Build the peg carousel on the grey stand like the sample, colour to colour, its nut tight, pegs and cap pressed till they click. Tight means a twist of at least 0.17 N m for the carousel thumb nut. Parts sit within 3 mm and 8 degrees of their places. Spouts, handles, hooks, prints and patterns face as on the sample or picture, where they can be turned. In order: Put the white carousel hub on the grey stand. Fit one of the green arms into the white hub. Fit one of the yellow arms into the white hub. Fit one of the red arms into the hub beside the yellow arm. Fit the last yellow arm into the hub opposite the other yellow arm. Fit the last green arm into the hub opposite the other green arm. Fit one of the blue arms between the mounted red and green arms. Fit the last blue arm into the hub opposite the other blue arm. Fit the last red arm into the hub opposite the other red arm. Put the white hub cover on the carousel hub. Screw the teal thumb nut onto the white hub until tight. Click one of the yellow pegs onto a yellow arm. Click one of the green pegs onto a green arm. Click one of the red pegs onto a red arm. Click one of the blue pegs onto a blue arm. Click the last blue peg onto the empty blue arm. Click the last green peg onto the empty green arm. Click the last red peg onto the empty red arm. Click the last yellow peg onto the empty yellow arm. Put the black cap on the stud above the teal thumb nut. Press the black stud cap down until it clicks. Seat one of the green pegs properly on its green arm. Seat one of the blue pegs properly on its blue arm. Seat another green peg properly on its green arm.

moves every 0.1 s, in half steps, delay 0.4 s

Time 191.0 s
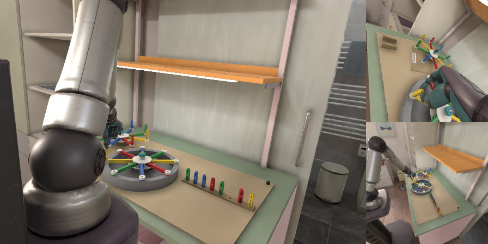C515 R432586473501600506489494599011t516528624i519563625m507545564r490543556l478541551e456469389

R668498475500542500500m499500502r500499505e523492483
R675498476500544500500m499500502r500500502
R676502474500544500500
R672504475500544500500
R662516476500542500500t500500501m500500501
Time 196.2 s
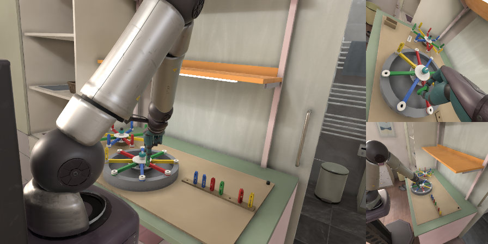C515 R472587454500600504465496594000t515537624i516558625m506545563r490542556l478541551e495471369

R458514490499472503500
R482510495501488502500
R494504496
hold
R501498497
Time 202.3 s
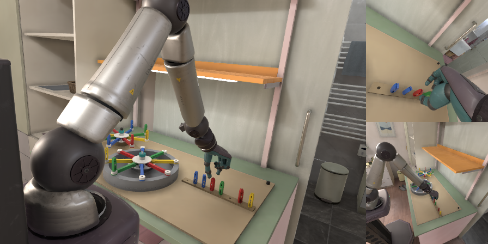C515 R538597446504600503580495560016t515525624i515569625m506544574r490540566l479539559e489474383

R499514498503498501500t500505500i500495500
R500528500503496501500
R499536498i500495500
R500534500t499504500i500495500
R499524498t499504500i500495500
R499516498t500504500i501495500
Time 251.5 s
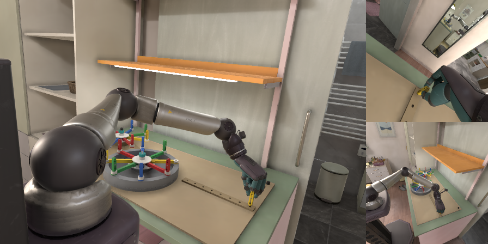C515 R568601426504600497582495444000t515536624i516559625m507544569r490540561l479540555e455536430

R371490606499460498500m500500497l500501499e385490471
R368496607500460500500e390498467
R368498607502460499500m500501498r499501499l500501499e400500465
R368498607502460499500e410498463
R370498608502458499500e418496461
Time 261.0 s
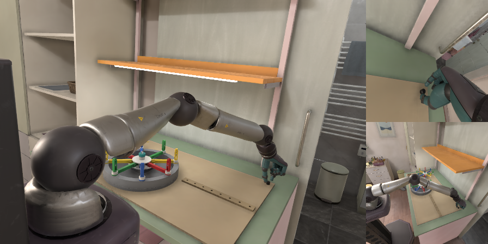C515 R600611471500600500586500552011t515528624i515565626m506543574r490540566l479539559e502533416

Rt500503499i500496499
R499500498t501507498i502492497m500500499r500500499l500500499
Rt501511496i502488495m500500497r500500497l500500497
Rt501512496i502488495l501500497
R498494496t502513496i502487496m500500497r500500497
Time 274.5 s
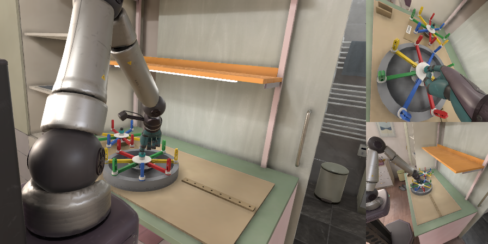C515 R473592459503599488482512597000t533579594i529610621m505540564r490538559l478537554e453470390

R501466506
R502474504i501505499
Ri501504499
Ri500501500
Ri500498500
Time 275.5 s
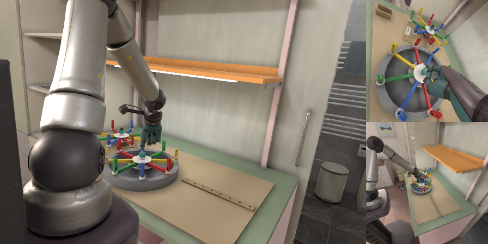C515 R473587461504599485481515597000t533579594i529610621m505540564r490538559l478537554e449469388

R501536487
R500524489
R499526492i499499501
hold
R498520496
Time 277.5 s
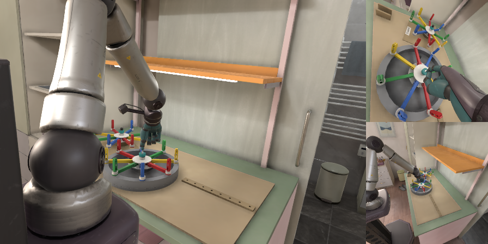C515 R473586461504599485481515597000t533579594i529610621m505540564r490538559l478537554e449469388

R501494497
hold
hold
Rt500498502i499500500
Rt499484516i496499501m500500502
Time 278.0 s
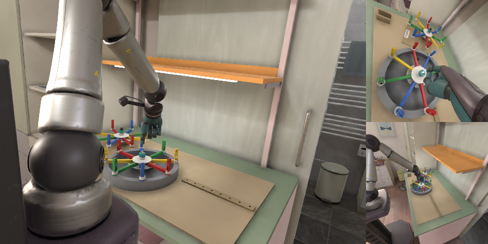C515 R473580461504599485481515597000t533579594i529610621m505540564r490538559l478537554e448467384

Rt494457530i491497502m501501505r500500502l500500501
Rt487431529i490496502m501502507r500501505l501501503
Rt486427515i492496502m501501506
Rt487447501i494498501m500503506r500502504l501501504
Rt493472495m500502504r500501502l500500502
Rt496489497
Rr500501501l500501501
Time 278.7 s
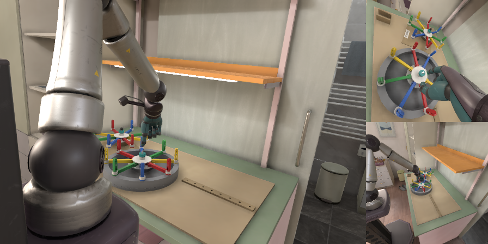C515 R473580461504599485481515597018t528542623i521608623m506541568r490538561l478538555e448467384

R500498500502502499500t499514501i500489501r500501501
R497498503502506499500t500513501i500488501
R488498518503522497500t500513501i500487501
R477500536505544491500t500510500i500489500
R466500556506564484500t500511500i500488500e371544523
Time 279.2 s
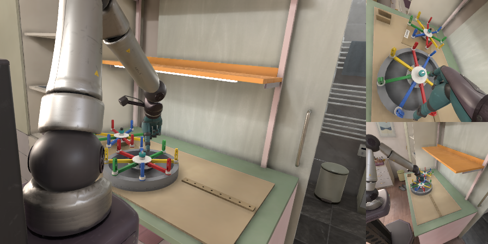C515 R473580461504599485481515597070t515488623i515604624m506544574r490540565l478538559e448467384

R457500571505576482500t500511500i500489500e316580534
R454498579506584480500t500510500i500489500
R451494584506588478500t500510500i500488500
R450492585503590477500t500509500i500487500
R449492588500590476500t500509500i500488500
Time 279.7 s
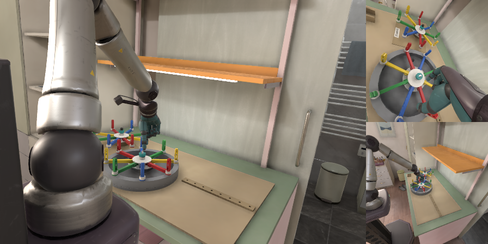C515 R470581466505599486502514599042t515508625i515585626m506544574r490540566l478539560e439469386

R450498587497590477500t500510500i500494500
R453506583493588479500t500501499i500497499
R460518569493578483500t500506498i501492498m500500499r500500499l501500499
R466526558492566486500t500502500i500499500m499500500r500500501l501500500
R469532550493558488500t500505499i500496499m500500499r499500500
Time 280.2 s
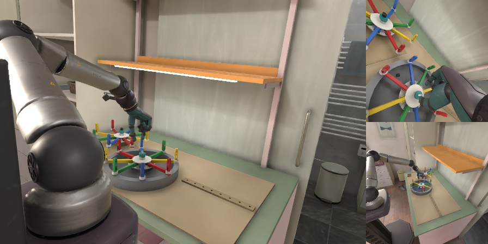C515 R460580484510598483560508580018t515522625i515567626m506544574r490540566l478539560e399501395

R475542543492548492500t501508499i501495499m500500497r500500498l500500498
R480558535493540494500t500501500i500501500m500500501r500500501l499500500
R488560518495526498500t500500501i500501500m500500501r500500501l500500501
R495552504i499505501m500500502
R499540494t500501500i500499500l501500500
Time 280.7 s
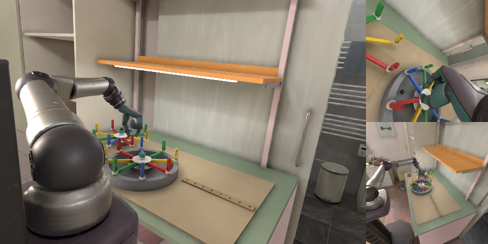C515 R452583499511595472593500537008t515529624i516561625m506544574r490540566l479539559e405529413

R501536487t501507498i501494499m500500498r500500497l500500498
R502534484t500501500i500501501m500500501r500500499l500499500
R503530486t499499501m500500501r500500501l500500501
R502520488i499505501r500500502l500500501
Rr500500501
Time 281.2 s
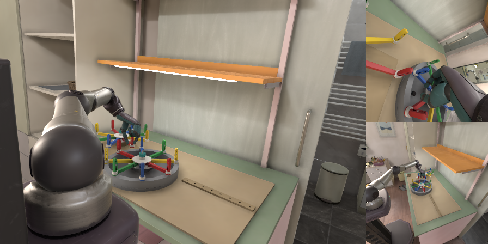C515 R449594503508594467598498519006t515531624i516561625m506544574r490540566l479539560e420540423

R502502495
hold
hold
hold
hold
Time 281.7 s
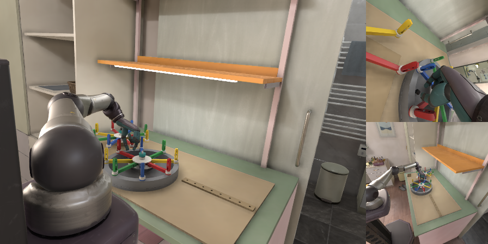C515 R449600501508594467598499519006t515532625i516561625m506544575r490540566l478539560e417541422

hold
R502504495
R504508494e498514501
R503512492502502499500
R503512492
R501512493
R503512492
R503512492
R503512492
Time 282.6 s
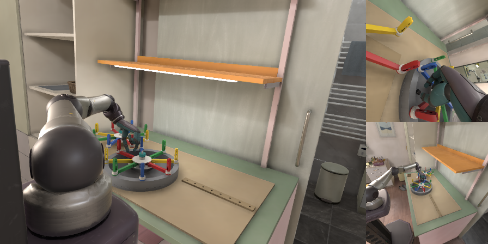C515 R450602500508594467598499519006t515532625i516562625m506544575r490540566l478539560e416543421

R503512492
R501512493
R500512491
R500512491
R502512490
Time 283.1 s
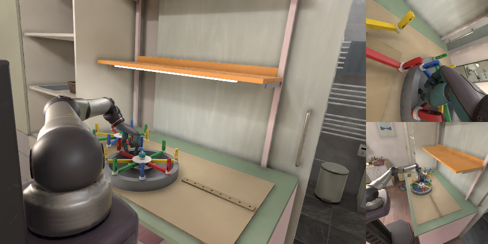C515 R450605500508594467598498518006t515532625i516562625m506544575r490540566l478539560e414544421

R503512492
R503512492
R503512492
R501510493
hold
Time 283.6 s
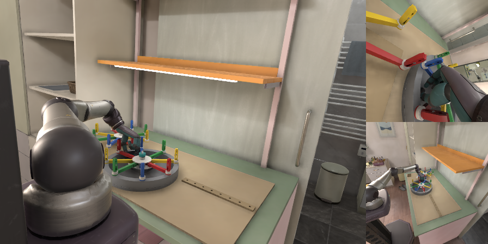C515 R450608498508594467598498518006t515532625i516562625m506544575r490540566l478539560e413545420

hold
hold
R501500497t500507499i500496500
R501502497
Rt500506500i500495500
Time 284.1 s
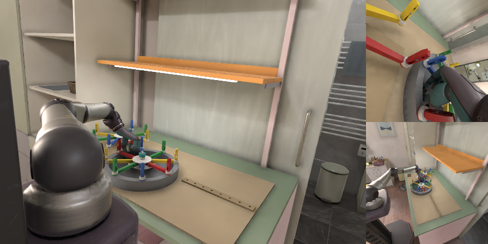C515 R451610498508594467598498518006t515532625i516562625m506544575r490540566l478539560e412546419

Rt501503499i500496499m500500499
Rt502508497i502492497m500500497r500500498l501500498
Rt502511496i502489496r500500497
Rm500500497l501501497
Rt502512497m500500497r500500497
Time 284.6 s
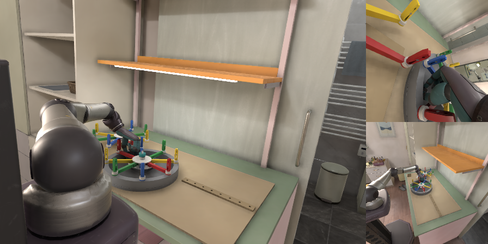C515 R450610498508594467598498518002t514535625i515560626m506544575r490540566l478539560e412546419

Rm500500497r500500497l501500497
Rm500500497r500500497l500500498
hold
Rm500500497r500500497l500500498
R501498497
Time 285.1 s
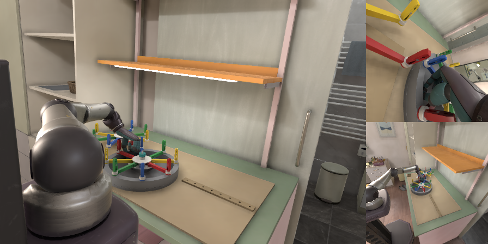C515 R451610498508594467598498518002t514535624i516559625m506544570r490540563l479540557e412546419

R501494497
R501486502m500500497r500501498l500501498
R500474504
R498462510
R497452512i502489496m500501498r499501499l500501499
R496444515
R496440517
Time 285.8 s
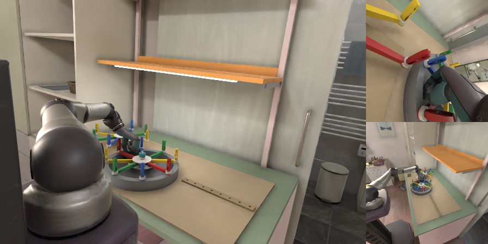C515 R450610498508594467598498518001t515536625i516559625m507544566r490540558l479540553e412546419

R497438514i501490497r500502499
R498442510
R506436498503502501500
R517428479509506500500
R533432455517514504500e428450459
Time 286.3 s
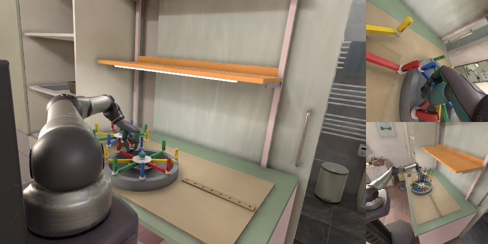C515 R450601501508594467598498518001t515536625i516559625m507545563r490541557l478541551e417542422

R546450434526520504500e407454442
R558472418532526504500e406462434
R568486405538530501500
R578494392541534500500
R583498384545536498500
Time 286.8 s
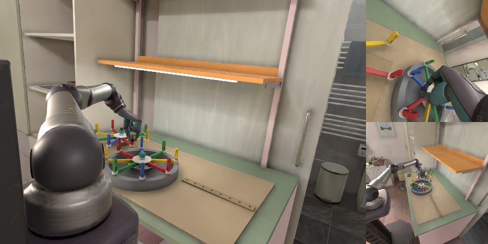C515 R452588500506595471599498515001t515536625i516559626m507545563r490543556l478541551e414534420

R585500380546538495500e432488429
R585500380547538493500e443500438
R584500381546538491500e449510443
R582500382545538489500e453518446
R582502382544538485500
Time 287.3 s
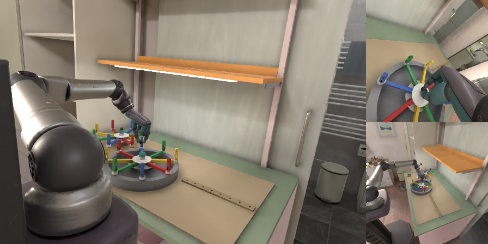C515 R465584483501600496600499494001t515536625i516560626m507545563r490543556l478541551e396526405

R580506383543538484500
R580512383542538482500
R578534383542538477500
R575558387540538476500e474590476
R571586397535536476500
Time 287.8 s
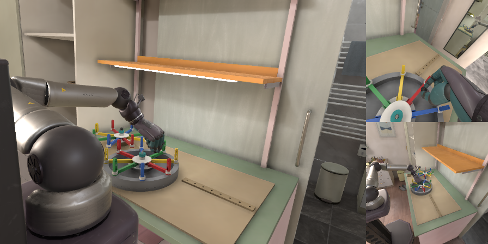C515 R482585460510595528594500467001t515536625i516560626m507545563r490543556l478541551e385527393

R561600410530532478500
R546602434521522484500
R529592457513514490500e504586494
R515566478e505558496
R507542491e503536497
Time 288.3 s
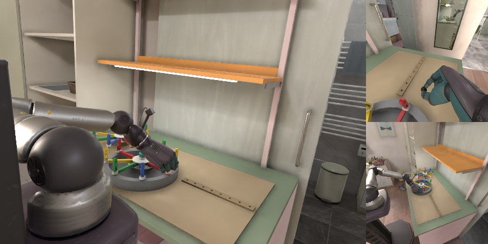C515 R499592438534580549582500443001t515536625i516560626m507545563r490543556l478541551e380540387

R503520497e499514498
R501508497500500500500e500502500
Re499502498
hold
hold
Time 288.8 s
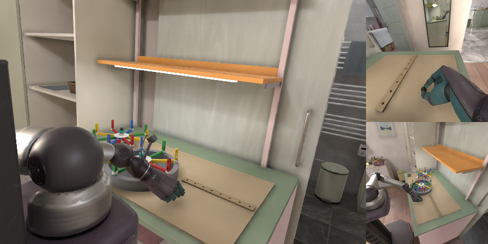C515 R506609430545572553576500435001t515536625i516560626m507545563r490543556l478541551e380556386

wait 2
R501502497
R501506497
R501510497
R502514499
R502514499
R502512499
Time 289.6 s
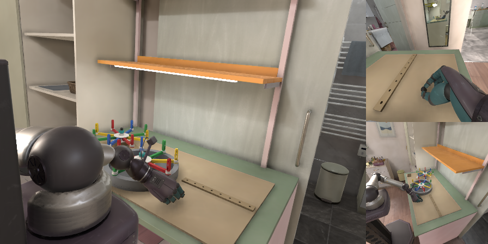C515 R506610429545572553576500435001t515536625i516560626m507545563r490543556l478541551e380557386

R501508497
hold
hold
Rt502510497
Rt501505499i501495499
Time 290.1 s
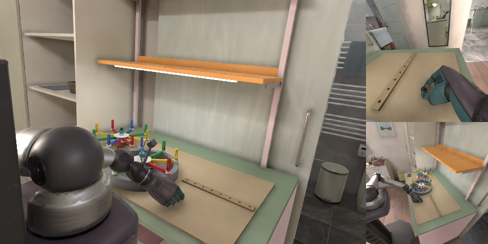C515 R506613429545572553576500435001t515536625i516559626m507545563r490543556l478541551e380558387

Rt499500500i500501500
Rt500497500i500502500
Rt499495500i499504500
Rt500487499i500510499m500499503r500498502l500499501
Rt500487499m500499504r500499504l500499503
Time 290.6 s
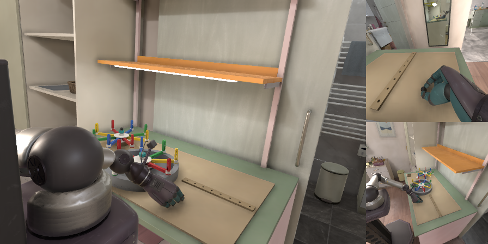C515 R506613429545572553576500435001t515536625i516560626m507545563r490543556l478541551e380558387

Rt500487499i500505499m500499508r500497505
Rt500497500m500499507r500499506l501499505
Rt500501501m500500506r500500504
Rt500503501i500499501m500500504r500500504l500500503
Rl500500502
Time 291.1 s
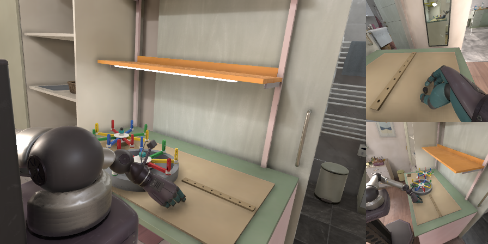C515 R506613429545572553576500435016t515526624i515569625m507544565r490541558l478541552e380558387

Rt500502500r500500502l500500502
Ri500499500
Rr500500501
hold
Rl501499501
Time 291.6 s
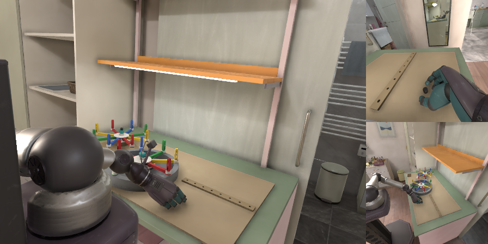C515 R506613429545572553576500435019t515523625i515570626m507544574r490540565l478540558e380558387

hold
Re500472511
Re506446524
Re510424533
Re514428531
Re515434529
R500496500
R502486499499496503500e519430524
R504476498495486504500e533402531
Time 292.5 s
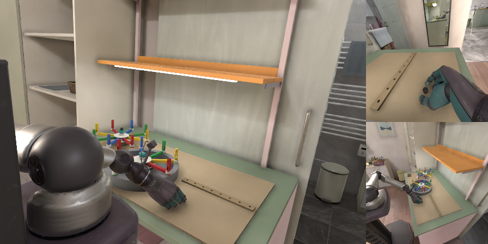C515 R506613429545572553576500435017t516524625i515569626m507544574r490540566l479539560e381551390

R507472495491468508500
R508476494482448510500
R511482495476428510500e698272574
R511486500470412511500e733298556
R509490505467400510500e736342531
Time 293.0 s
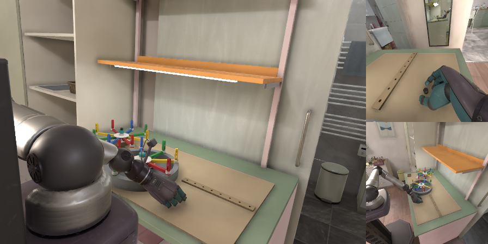C515 R506612430543573553577500437017t515524625i515569626m507544574r490540566l479539560e385537396

R506492508466394506500
R506494508463392501500
R505494507462392493500
R504496505463392485500e600466485
R503498503465392480500
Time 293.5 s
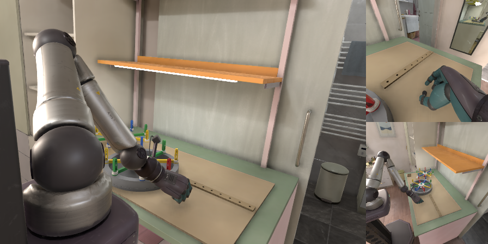C515 R507609429511585552598499481017t515524625i515569626m507544574r490540566l479539560e423496409

R503498503467392475500e549492496
R501498502472394471500
R501498502478402470500
R497500499484416472500e505512511
R499500498489440481500
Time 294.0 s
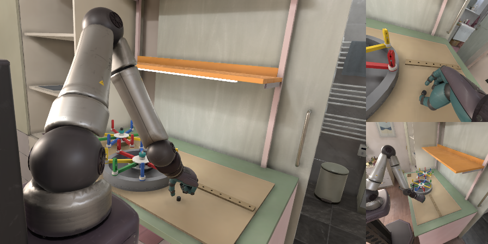C515 R506609430485596524583499555017t515524625i515569626m507544574r490540566l479539560e451484406

R499500498494462487500
hold
hold
hold
hold
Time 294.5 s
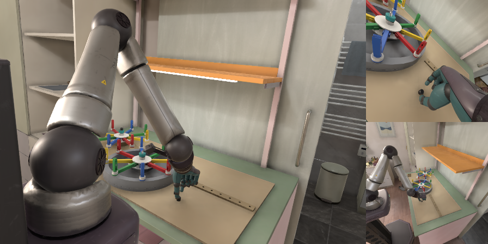C515 R507609430497600501531500595017t515524625i515569626m507544574r490540566l479539560e454485407

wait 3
R498508496t500505500i500494500
R498516496
R498522496t500505500i500494500
R500520496t499505500i500493500
R501514497t499504500i500494500
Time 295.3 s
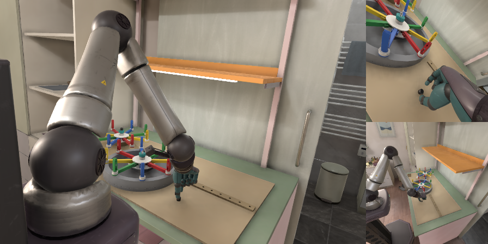C515 R507609430500600500524500597017t515524625i515569626m507544574r490540566l479539560e455485408

R499508498t500505500i501493500
R499504498t500505500i501493500
R499502498t501504498i501495498
Rt501508497i501491496m500500498r500500498l500500498
Rt501512496i502488495m500500497r500500497
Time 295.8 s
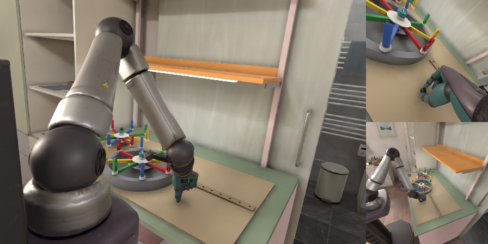C515 R507613430500600500524500597005t515532625i516560626m507544574r490540566l479539560e455488411

Rl501500497
Rm500500497r500500497l501501497
R501494497m500500497r500500497
R501488497m500500497r500500497l500500498
R498466501500498500500m500500497r500500497l500500498e487472475
